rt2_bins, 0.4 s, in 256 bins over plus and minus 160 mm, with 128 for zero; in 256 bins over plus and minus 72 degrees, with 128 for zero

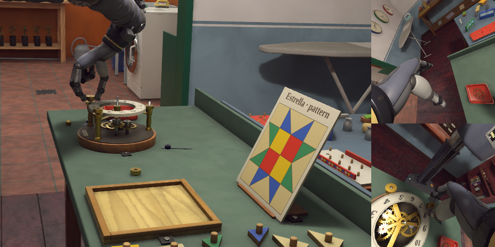R 419 -237 909, 0 0 -100, -92 39 0, 19, tips 14 28 124, 25 63 125, 6 63 125, -10 43 56, -22 42 51. L 631 -24 1109, 0 0 -100, -100 0 0, 96, tips 15 12 123, 21 -106 124, 4 -106 125, -13 -107 122, -28 -104 102. Base. Camera -137 -1465 1230, 55 79 -28, 83 -56 5

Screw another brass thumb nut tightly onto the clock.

0 103 127 128 128 128 128 170 129 124 128 127 132 128 128 133 128 128 126 132 128 127 132 128 128 128 128 128 128 0 128 128 128 128 128 128 128 128 128 128 128 128 128 128 128 128 128 128
